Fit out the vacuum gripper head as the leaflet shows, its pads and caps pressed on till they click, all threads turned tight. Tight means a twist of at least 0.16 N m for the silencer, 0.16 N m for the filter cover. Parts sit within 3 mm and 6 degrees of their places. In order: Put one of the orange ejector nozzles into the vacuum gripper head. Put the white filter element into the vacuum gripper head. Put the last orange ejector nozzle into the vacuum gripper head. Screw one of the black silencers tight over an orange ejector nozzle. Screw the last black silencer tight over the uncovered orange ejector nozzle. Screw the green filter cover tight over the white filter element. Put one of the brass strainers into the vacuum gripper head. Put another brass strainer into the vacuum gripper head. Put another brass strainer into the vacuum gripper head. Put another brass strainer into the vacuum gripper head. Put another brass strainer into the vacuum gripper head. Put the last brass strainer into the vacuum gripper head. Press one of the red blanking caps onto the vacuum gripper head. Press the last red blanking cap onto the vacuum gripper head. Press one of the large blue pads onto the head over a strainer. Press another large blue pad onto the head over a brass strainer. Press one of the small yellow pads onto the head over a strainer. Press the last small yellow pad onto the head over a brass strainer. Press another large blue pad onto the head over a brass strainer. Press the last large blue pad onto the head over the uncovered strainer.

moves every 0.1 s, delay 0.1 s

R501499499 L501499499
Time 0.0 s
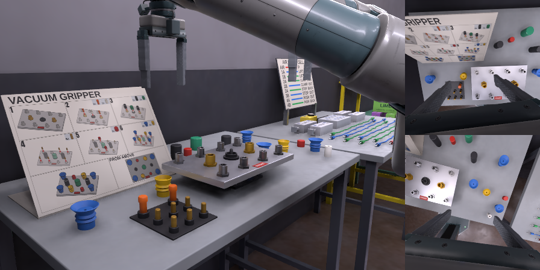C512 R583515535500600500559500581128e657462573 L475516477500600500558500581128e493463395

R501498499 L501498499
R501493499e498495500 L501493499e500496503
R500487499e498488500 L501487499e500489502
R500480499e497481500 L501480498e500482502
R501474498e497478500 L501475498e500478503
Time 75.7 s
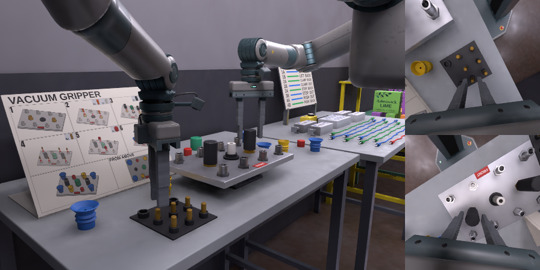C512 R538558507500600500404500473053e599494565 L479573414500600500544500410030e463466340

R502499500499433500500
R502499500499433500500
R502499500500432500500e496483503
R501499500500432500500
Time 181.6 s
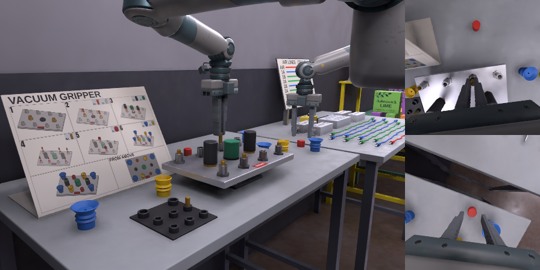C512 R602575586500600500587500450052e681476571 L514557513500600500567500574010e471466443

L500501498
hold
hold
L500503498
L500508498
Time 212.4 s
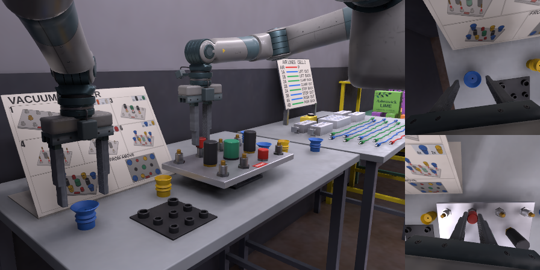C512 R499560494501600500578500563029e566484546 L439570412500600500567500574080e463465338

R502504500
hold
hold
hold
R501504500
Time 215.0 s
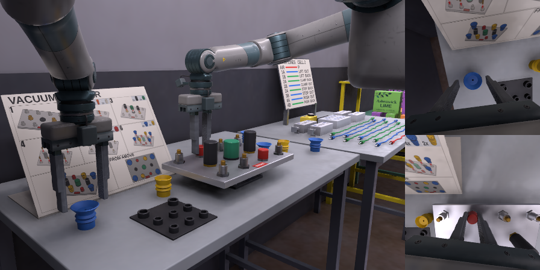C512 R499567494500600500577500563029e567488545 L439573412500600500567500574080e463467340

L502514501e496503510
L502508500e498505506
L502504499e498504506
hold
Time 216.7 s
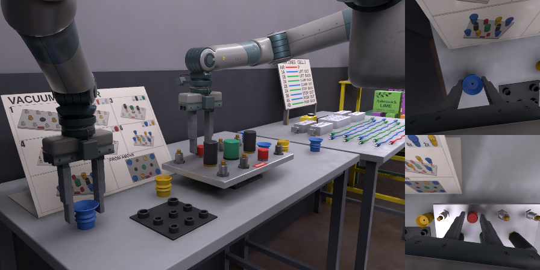C512 R499565494500600500577500563045e567487545 L439579412500600500567500574055e462468342

R503482502 L513478516500501500500
R510481507 L520475526500502500500
R520482513 L525473533500503500500
R530483521e511494513 L529472540500504500500e490490528
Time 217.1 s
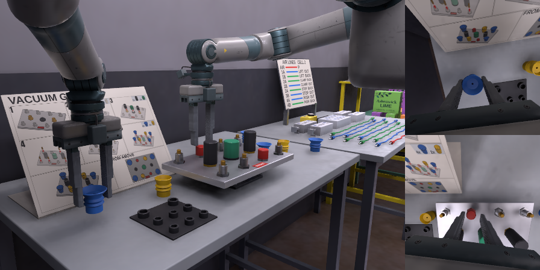C512 R500560494500600500577500563045e567484547 L443573417500600500568500574055e461466343

R538485528500501500535e532492529 L532471544500505500500
R546488533e541493533 L535472547500507500500
R551491537 L537473549500508500500
R554493538 L538475550500509500500
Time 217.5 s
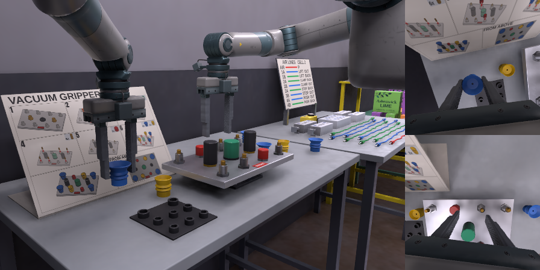C512 R514555505499600500578500563080e578481557 L454562434500600500573500568055e458463354

R554496538 L538477551500509500500
R555498538 L537478552500509499500e493491556
R556500538 L537480551500509499500e496490560
R557502538 L537482550500508500500
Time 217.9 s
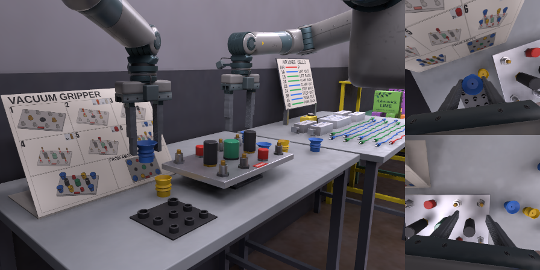C512 R533553519499600500578501563080e598479569 L467554453500600500580500560055e454459371

R557503537 L536485548500507500500
R557503536e565493514 L533488544500505500500
R558505535 L529492538500504500500
R558506534500499499500 L523496530501503500500
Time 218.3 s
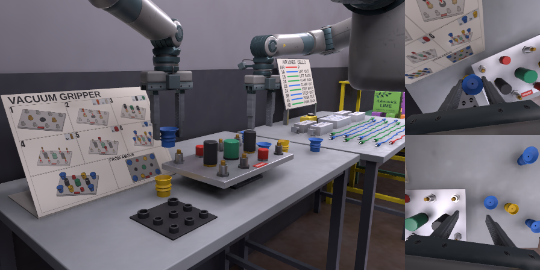C512 R550554531499600500578501563080e622478577 L478550468500600499584500554055e454456391

R558508533 L517501521
R557508533 L509506512
R557509532 L504509504
R557510532 L501509500
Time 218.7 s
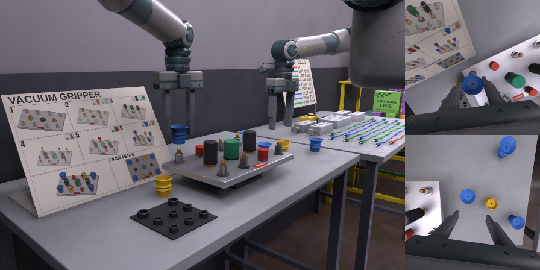C512 R573558546499600500577501564080e647477579 L484550478500600500586500551055e455457402

R557510532 L501507498
R556511533 L500504499
R556512532
R552513530
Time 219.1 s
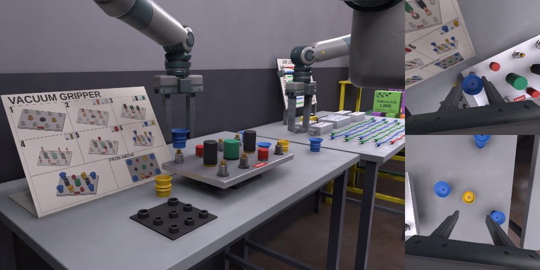C512 R593562558500600500577500564080e671475575 L484553478500600500586500552055e455459402

R547513526
R538512521
R529511516
R518509509
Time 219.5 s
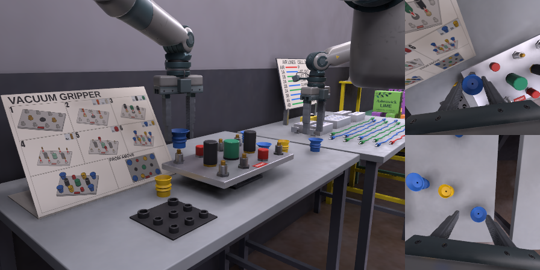C512 R608567568500600500577501564080e688472568 L484553478500600500586500552055e455459402

R508507504
R503504500
hold
hold
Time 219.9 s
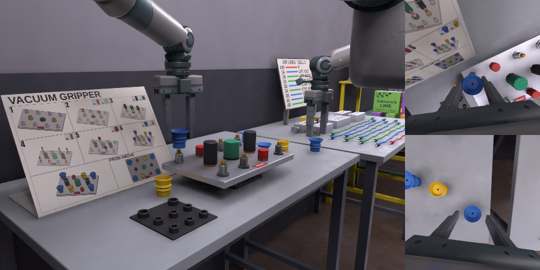C512 R612570570500600500577500563080e692472567 L484553478500600500586500552055e455459402

hold
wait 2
R499499498 L500499497
R498498497 L499500497
L499500497
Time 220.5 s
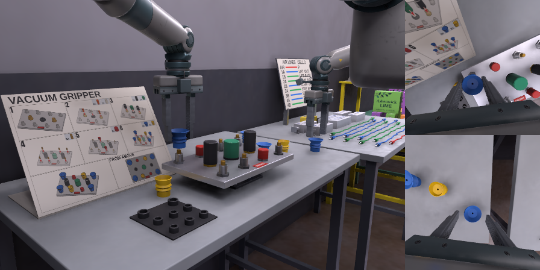C512 R612570569500600500577500563080e691472567 L484553478500600500586500551055e455459402

hold
hold
hold
L501504498
L500508498
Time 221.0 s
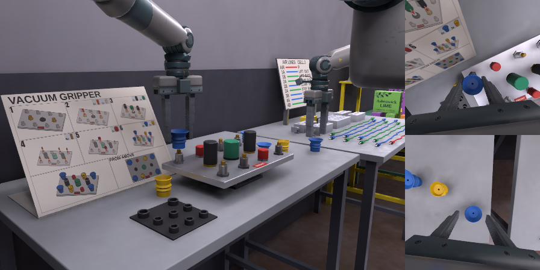C512 R611569569500600500577500563080e691472567 L484553477500600500586500551055e455459402

L500511499
L500510499
L500508499
L500507498
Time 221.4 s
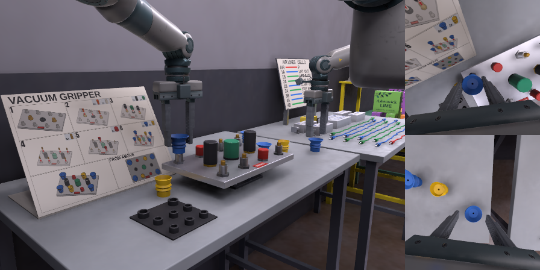C512 R611569569500600500577500563080e691472567 L484557477500600500586500551055e455461402

hold
hold
hold
L501505499
L501510499
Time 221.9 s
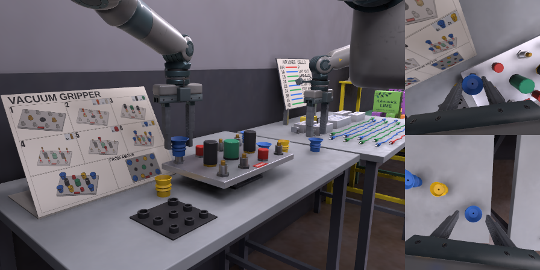C512 R611569569500600500577500563080e691472567 L484559477500600500586500551055e455462402

L500514499
L500515499
L500514499
L500513498e501506504
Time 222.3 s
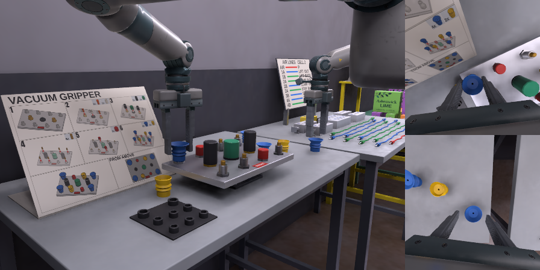C512 R611569569500600500577500563080e691472567 L484563477500600500586500551056e455465403

Re496499502
hold
hold
hold
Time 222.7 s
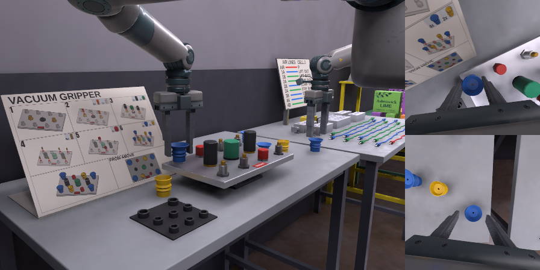C512 R611569569500600500577500563080e691472567 L484564478500600500586500551056e455465404

hold
L500504497
L500500497
L500497498
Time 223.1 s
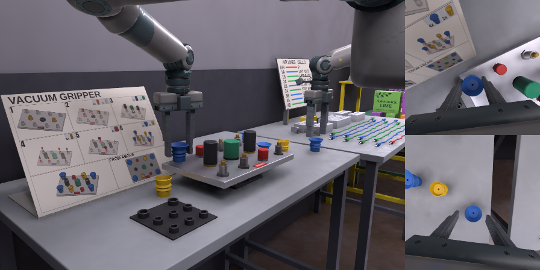C512 R611569569500600500577500563080e691471567 L484564478500600500586500551055e455465404

L500496498
L500496498500500500500
hold
hold
R501506499
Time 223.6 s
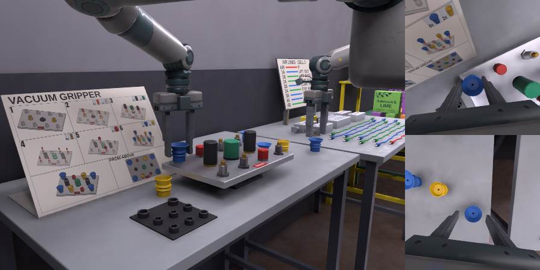C512 R611569569500600500577500563080e691471567 L484564478500600500586500551055e455465403

R501513500
R501519500
R501520500
R501518500
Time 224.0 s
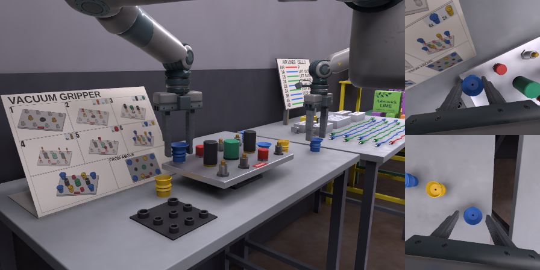C512 R611574570500600500577500563080e690473568 L484564478500600500586500551055e455465403

R501515499
R500509498
R500504498
hold
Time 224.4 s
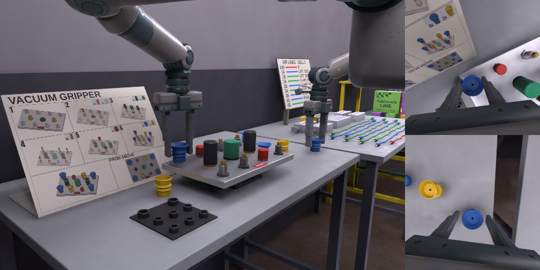C512 R611580570500600500577500563080e688475568 L484564478500600500586500551055e455465403

R501499499
R501499499500500500466 L500496498500500500517
hold
hold
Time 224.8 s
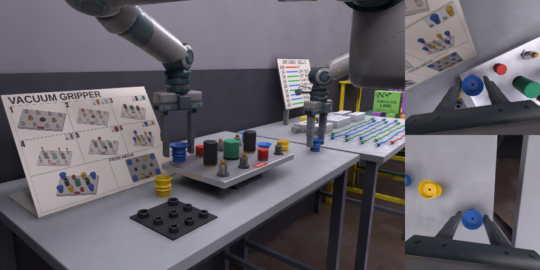C512 R612580570500600500577500563057e688475568 L484564477500600500586500551072e455465403

hold
hold
hold
hold
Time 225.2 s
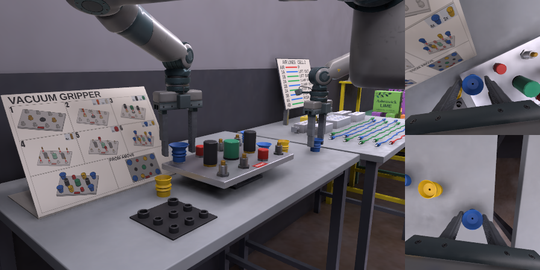C512 R612580570500600500577500563056e688475568 L484563477500600500586500551072e455465403

hold
R500494498 L501494498
R499489497 L500488498
R495483492 L500480499
R490479486 L500476497500501500500
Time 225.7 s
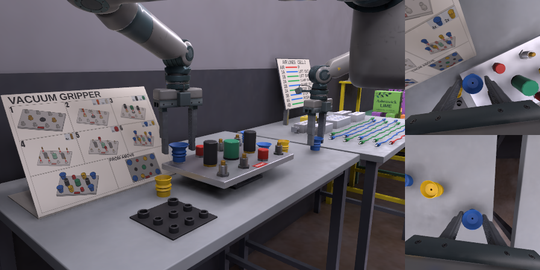C512 R611578569500600500577500563056e689474568 L484561477500600500586500551072e455464403

R483476478 L498475489500504500500
R478473471500499500500 L494477479500509500500
R473472464500498500500e475498512 L490487468500515500500e495489470
R470471459500497500500 L487497462500520500493
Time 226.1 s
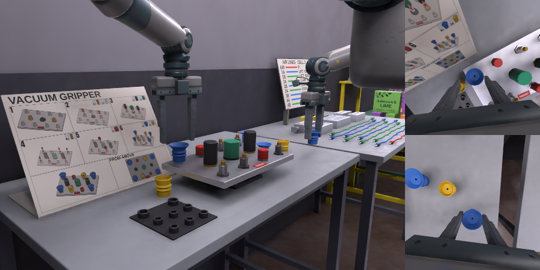C512 R605569562500600500577500564056e686474569 L483553473500600500589500545072e454459399

R466472455500497500500 L485510461500523500500
R464473453500497500500 L485521463500523500500
R463475451500497500500 L486529470500523500500
R462476451499496500500 L488534478499523500500
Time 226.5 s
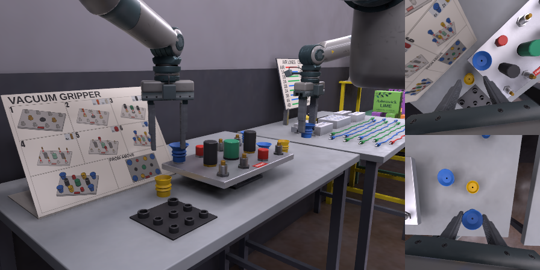C512 R594560546500600501575500567056e674474574 L478557460500600500598500519065e453459385

R462478450499495500500e431504512 L492533487500520500500
R462480449499495500500e426503509 L497529493500516500500
R462483449500496500500e422504505 L499519497500509500500
R462485449500497500500e421506500
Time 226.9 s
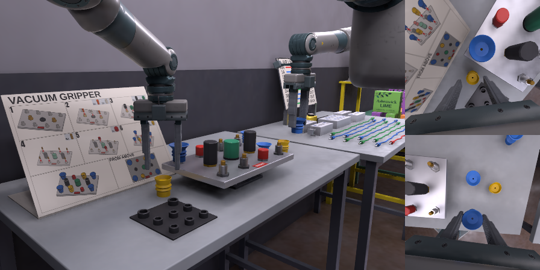C512 R580552528500600500571500571056e651476578 L475569456500600500600500496065e453465381

R464488452500497500500e424506495
R466491455499497500500e430504491
R470495459
R474498465
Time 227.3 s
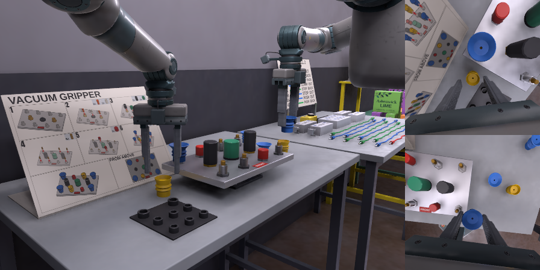C512 R567549511501600500568499573056e623478577 L475570455500600500600500494065e453466382

R481501472500499501500
R486504480
R493508488
R498510495
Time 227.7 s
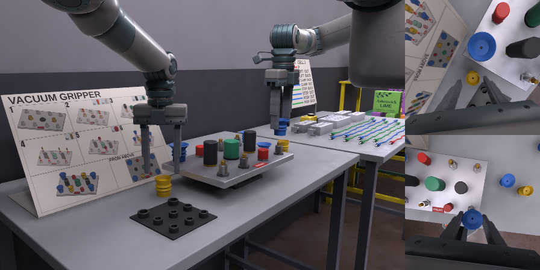C512 R560549502500600500568500574056e607480573 L475570455500600500600500494065e453466382

R501510498
R501507500
hold
R501501500
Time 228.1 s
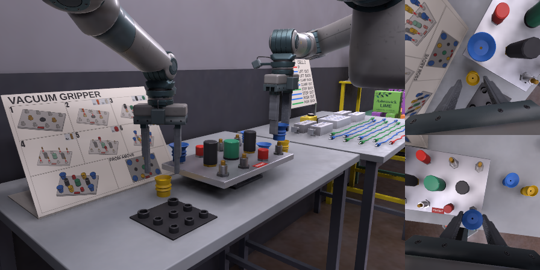C512 R560553501500600500568500574056e606483572 L475570455500600500600500494065e453466381

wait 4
L502499500
R502499501 L502499501
hold
hold
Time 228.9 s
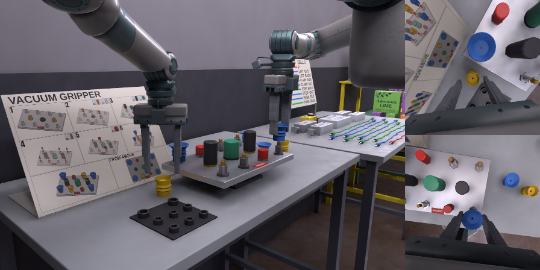C512 R560553501500600500568500574056e606483572 L475570456500600500600500494065e453466382

L502499500
hold
hold
R501504499
R501509499
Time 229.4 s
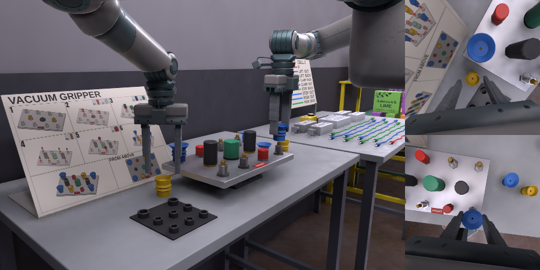C512 R560553501500600500568500574056e607483572 L475570456500600500600500494065e453466382

R502511499
R501510500
R501508500
R501507500
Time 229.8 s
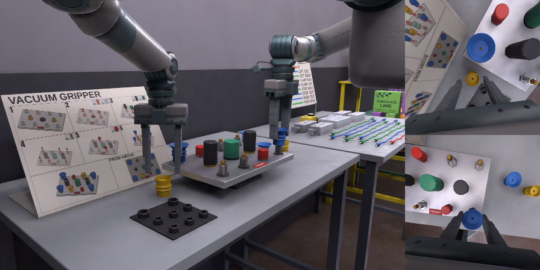C512 R560557501500600500568500574056e607485571 L475570456500600500600500494065e453466382

hold
R501502500
hold
hold
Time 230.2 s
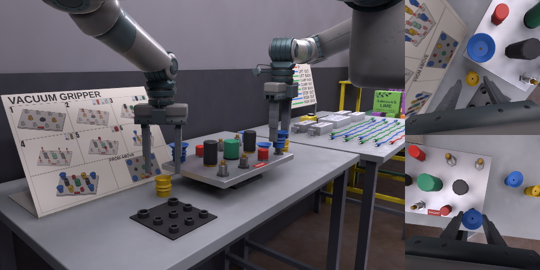C512 R560559501500600500568500574056e607487571 L475570456500600500600500494065e453466382

hold
R502504499
R502509499
R501514499
R501515500
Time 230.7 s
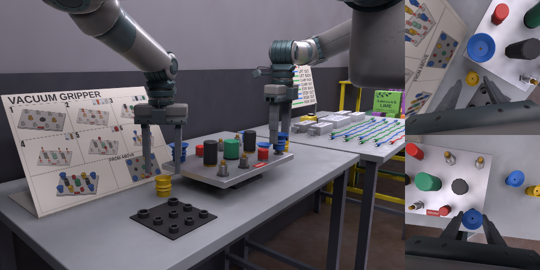C512 R560561501500600500568500574056e608488571 L475570456500600500600500494065e453466382

R501514500
R501512500
R501513499
hold
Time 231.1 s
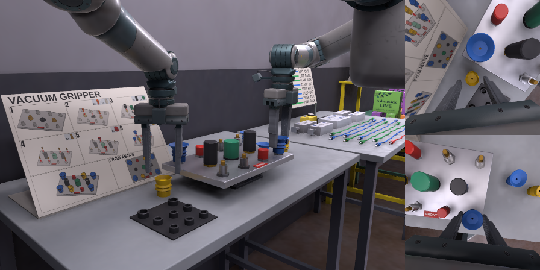C512 R560563501499600500568500574057e608490571 L476570456500600500600500494065e453466382

hold
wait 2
R501503499
R501500499
R501498499
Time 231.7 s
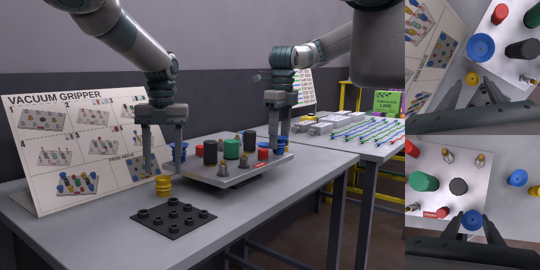C512 R560564501500600500568500574056e608491570 L475570456500600500600500494065e453466382

R501496499
R501496499500499500500
hold
hold
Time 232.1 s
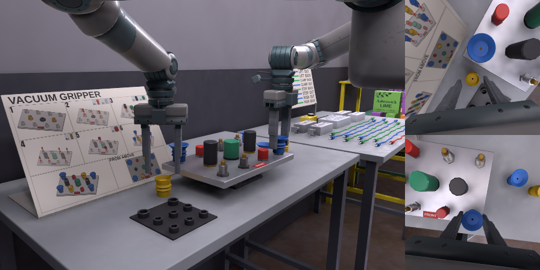C512 R560564501500600500567500574056e608491570 L475570456500600500600500494065e453466382

hold
R501496499500500500516 L501499499
hold
hold
hold
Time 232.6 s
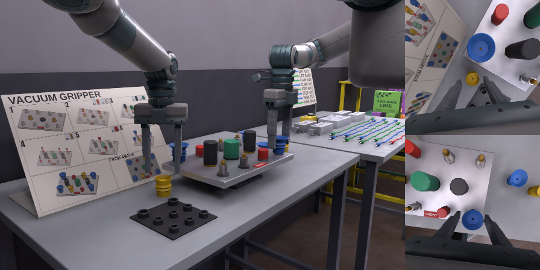C512 R560563501500600500567500574072e608490570 L475570456500600500600500494065e453466382

R501498500
R501493500
R501485500
R501478500e497483504
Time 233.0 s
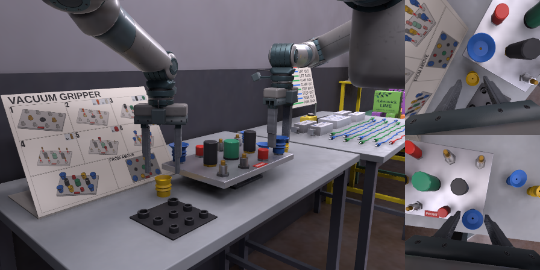C512 R560562501500600500567500574072e608490571 L475570456500600500600500494065e453466382

R503474504
R505475511
R508479521
R510485531
